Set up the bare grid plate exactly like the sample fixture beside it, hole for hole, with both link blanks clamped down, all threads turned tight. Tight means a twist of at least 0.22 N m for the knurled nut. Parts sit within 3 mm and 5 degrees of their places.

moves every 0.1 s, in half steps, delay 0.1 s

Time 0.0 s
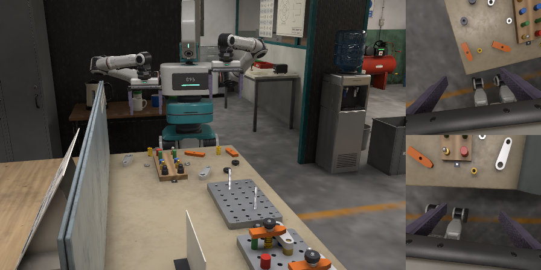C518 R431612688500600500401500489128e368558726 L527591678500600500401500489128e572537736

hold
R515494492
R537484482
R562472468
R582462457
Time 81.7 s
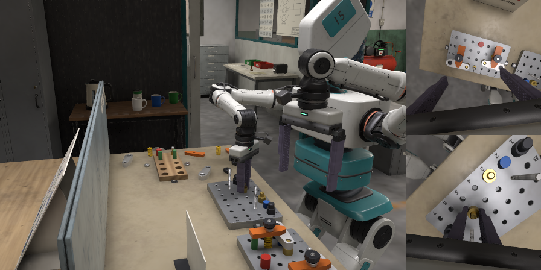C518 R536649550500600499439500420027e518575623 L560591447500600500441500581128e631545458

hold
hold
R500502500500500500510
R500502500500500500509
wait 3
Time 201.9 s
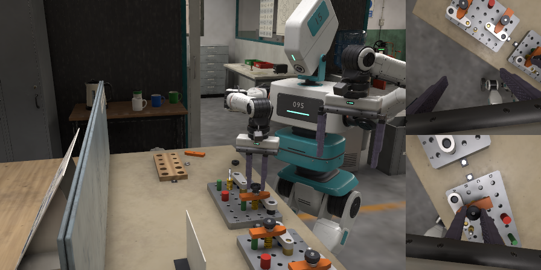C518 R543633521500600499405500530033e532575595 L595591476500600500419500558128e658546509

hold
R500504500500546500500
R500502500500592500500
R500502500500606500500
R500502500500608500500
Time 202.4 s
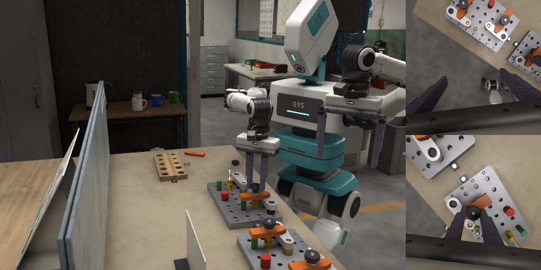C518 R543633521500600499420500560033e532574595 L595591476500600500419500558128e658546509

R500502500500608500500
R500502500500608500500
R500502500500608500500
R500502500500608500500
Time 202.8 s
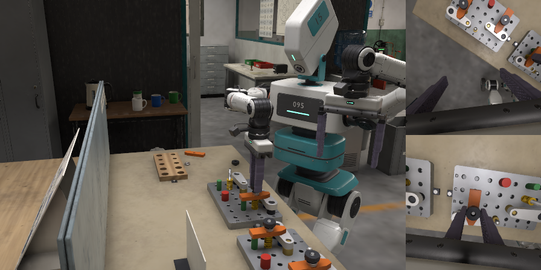C518 R543633521499600500489500599033e532574595 L595591476500600500419500558128e658546509

R500502500500608500500
R500502500500606500500
R500502498500606500500
R500502498500608500500
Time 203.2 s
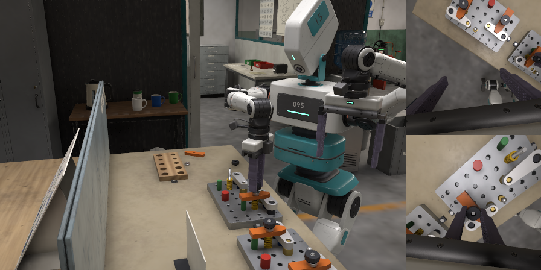C518 R543633521499600500565500576033e532574595 L595591476500600500419500558128e658546509

R500502498500608500500
R500502498500606500500
R500502498500606500500
R500502498498608500500
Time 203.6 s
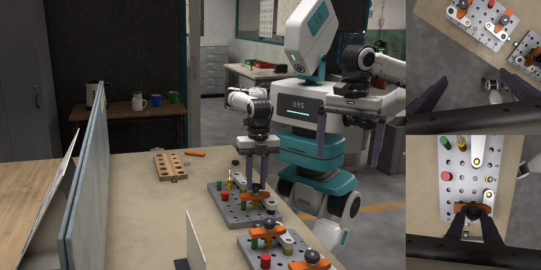C518 R543633521500600501600500504033e533573594 L595591476500600500419500558128e658546509

R500502498498608500500
R500502498500608500500
R500502498500608500500
R500502498500606500500
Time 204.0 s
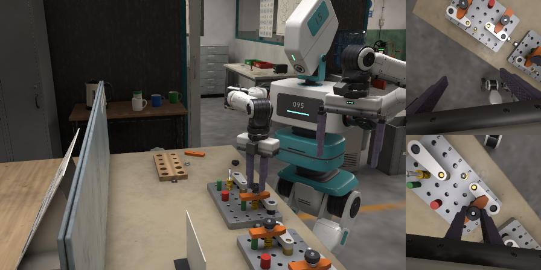C518 R543633521500600500571500429033e532573595 L595591476500600500419500558128e658546509

R500502498500606500500
R500500498500608500500
R500500500500608500500
R500500500500606500500
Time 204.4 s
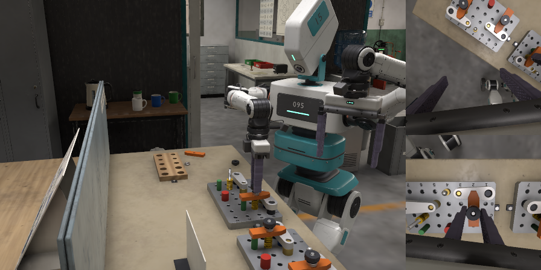C518 R543633521501600500497500400033e532572595 L595591476500600500419500558128e658546509

R500500500500606500500
R500500500500602500500
R500500500500574500500
R500500500500542500500
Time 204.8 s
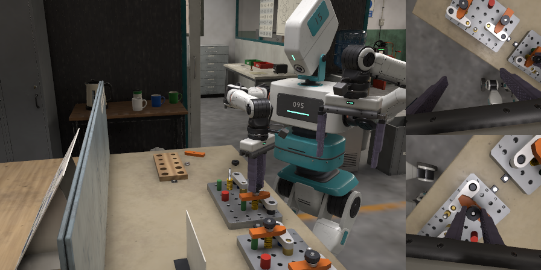C518 R543633521500600499426500433033e532571595 L594591476500600500419500558128e658546509

R500500500500528500500
R500500500500524500500
R500500500500524500500
R502502500500524500500e506478501
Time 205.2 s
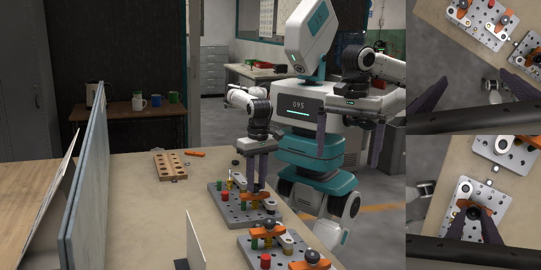C518 R543633521500600499411500455033e532571595 L595591476500600500419500558128e658546509

R504502501502524500500e526444502
R504502501502524500500e544426503
R500500500500520500500e538444500
hold
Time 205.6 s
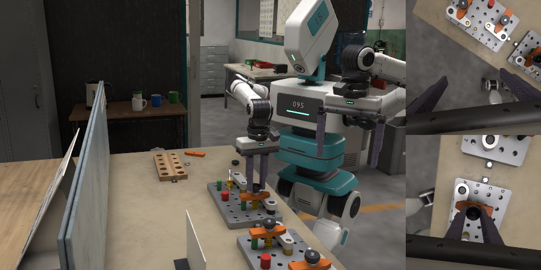C518 R543633521500600500404500473033e537561596 L594591476500600500419500558128e658546509

hold
R500500500500500500510
hold
hold
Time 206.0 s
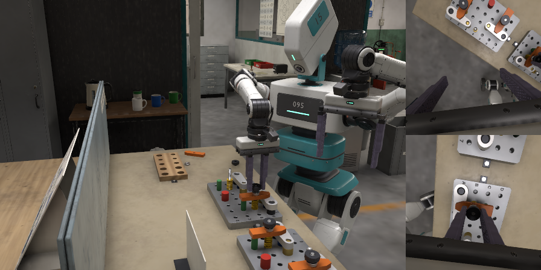C518 R543633521500600499403500477033e539558596 L594591476500600500419500558128e658546509

hold
hold
R500500500500472500500
R500500500500428500500
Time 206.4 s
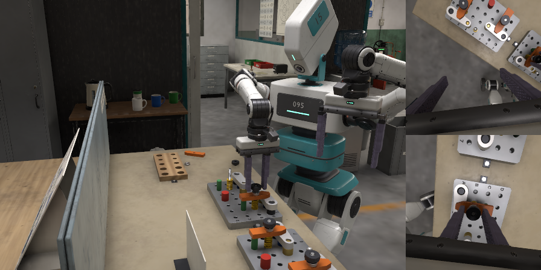C518 R543633521500600500403500474043e539558596 L595591476500600500419500558128e658546509

R498500500500402500500
R498500500500394500500
R500500500500394500500
R500500500500394500500
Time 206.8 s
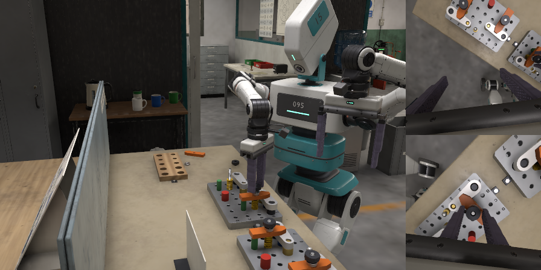C518 R543633521501600500446501416043e537560596 L594591476500600500419500558128e658546509

R500498500498394500500
R500500500498394500500
R500502500500394500500
R500500500500394500500
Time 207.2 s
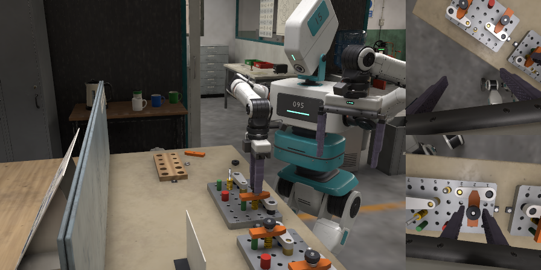C518 R543633521501600500524500403043e536562596 L594591476500600500419500558128e658546509

R500500500500394500500
R500500500500394500500
R500500500500394500500
R500500500500394500500e499500504
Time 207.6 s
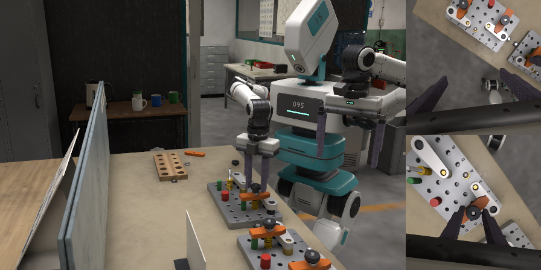C518 R543633521500600501587500451043e535565595 L594591476500600500419500558128e658546509

R500500500498394500500
R500500500500392500500
R500500500500394500500
R500500500500394500500
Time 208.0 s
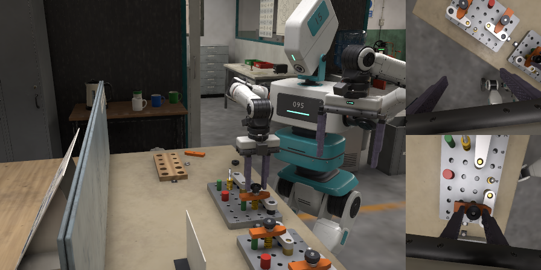C518 R543633521500600501595500530043e535565595 L594591476500600500419500558128e658546509

R498500500500394500500
R500500500500394500500
R500500500500394500500
R500500500500394500500
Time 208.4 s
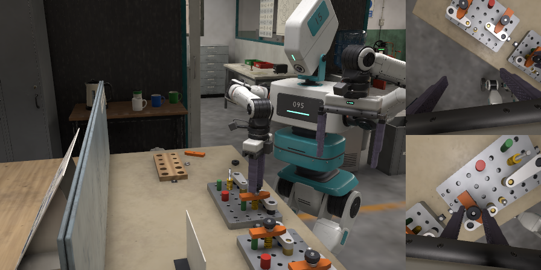C518 R543633521499600500544500590043e534567595 L595591476500600500419500558128e658546509

R500502500500394500500
R500500500500394500500
R502500500502394500500
R500500500500394500500
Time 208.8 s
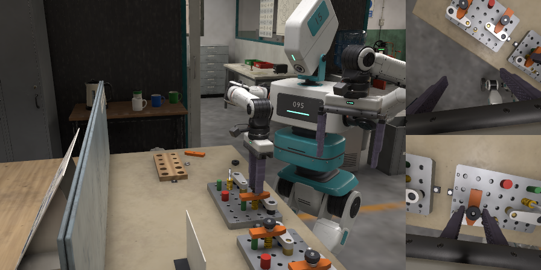C518 R543633521500600500465500594043e532568596 L594591476500600500419500558128e658546509

R500500500500394500500
R500500500500394500500
R500500500500394500500
R500500500500394500460
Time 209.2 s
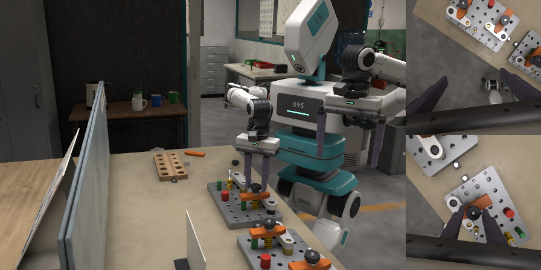C518 R543633521500600499408500538043e532570596 L594591476500600500419500558128e658546509

R500500500500422500460
R500500500500466500460
hold
hold
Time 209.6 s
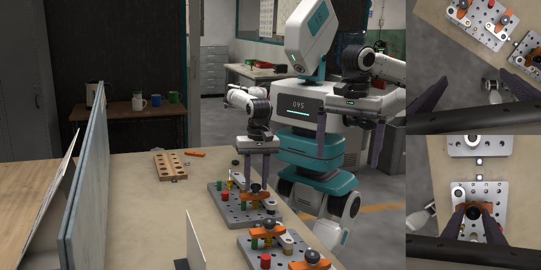C518 R543633521501600499400500494036e532571595 L595591476500600500419500558128e658546509

R500500500500500502490
R500500500500500502490
R500500500500530500490
R500500500500576500500e504490499
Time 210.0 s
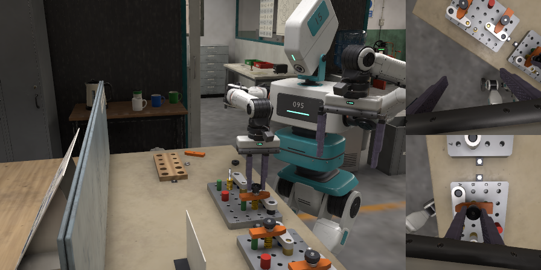C518 R543633521500600499400500497033e532571596 L594591476500600500419500558128e658546509

R500500500500604500500
R500500500500610500500
R500500500500612500500
R500500500500612500500
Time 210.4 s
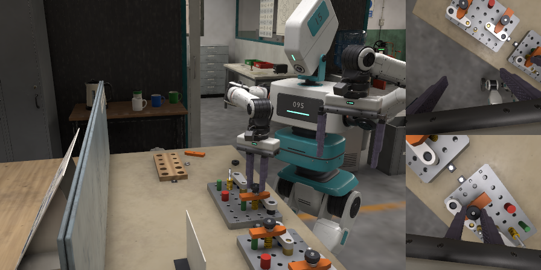C518 R543633521500600500426500567033e532569596 L595591476500600500419500558128e658546509

R500500500500612500500
R500500500500612500500
R500500500500612500500
R500500500500612500500
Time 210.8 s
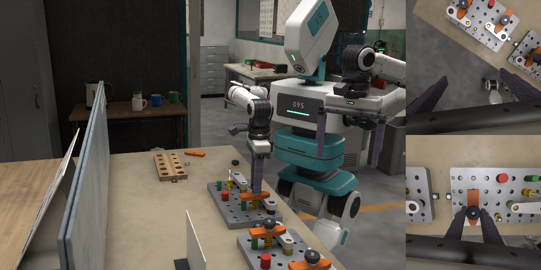C518 R543633521499600500503500600033e533568595 L595591476500600500419500558128e658546509

R500500500500612500500
R500500500500612500500e506488499
R500500500500612500500
R500500500500612500500
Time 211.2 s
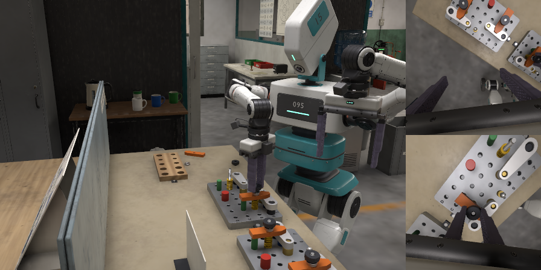C518 R543633521500600500577500563033e534567595 L594591476500600500419500558128e658546509

R500500500500612500500
R500500500500612500500
R500500500500612500500
R500500500500612500500
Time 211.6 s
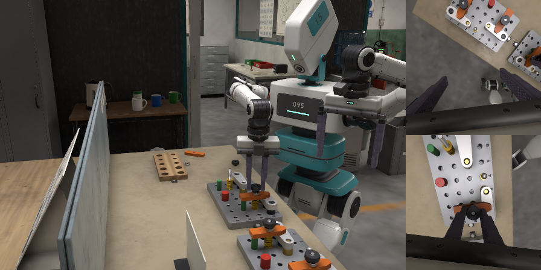C518 R543633521500600500599500483033e535565595 L595591476500600500419500558128e658546509

R500500500500612500500
R500500500500612500500
R500500500500612500500
R500500500500612500500
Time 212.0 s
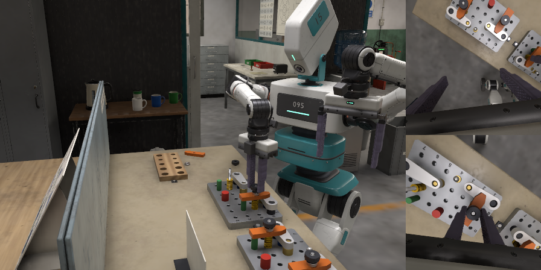C518 R543633521500600500552500414033e535564596 L595591476500600500419500558128e658546509

R500500500500612500500e509486497
R500500500500612500500
R500500500500612500500
R500500500500612500500
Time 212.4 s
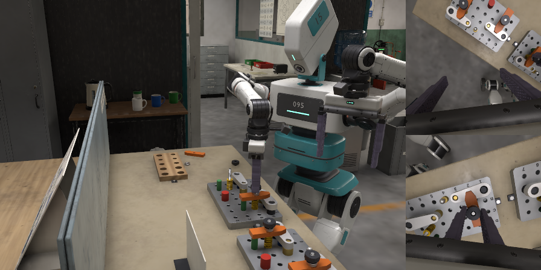C518 R543633521501600500469500405033e536561596 L595591476500600500419500558128e658546509

R500500500500612500500
R500500500500610500500
R500500500500582500500
R500500500500536500500
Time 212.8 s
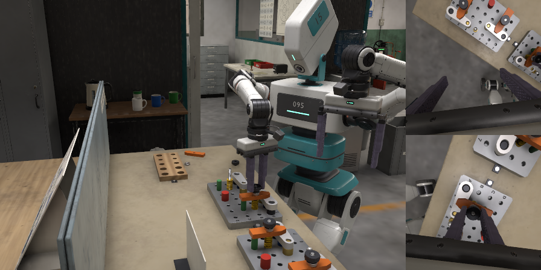C518 R543633521500600499409500458033e538559596 L595591476500600500419500558128e658546509

R500500500500508500500
hold
R500500500500500500510
hold
hold
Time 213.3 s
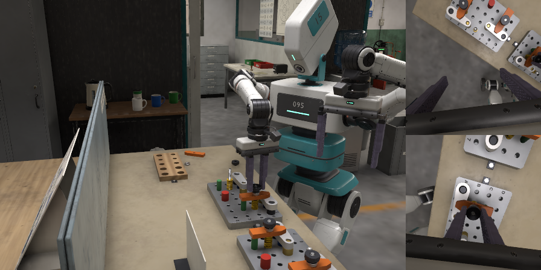C518 R543633521500600499406500466033e538558596 L595591476500600500419500558128e658546509

hold
hold
R500500500500470500500
R500500500500424500500
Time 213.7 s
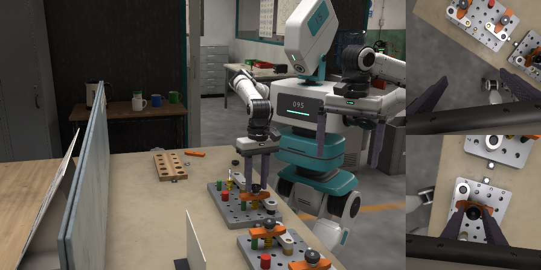C518 R543633521500600499406500466043e538558596 L595591476500600500419500558128e658546509

R500500500500396500500
R498500500500390500500
R500500500500388500500
R500500500500388500500
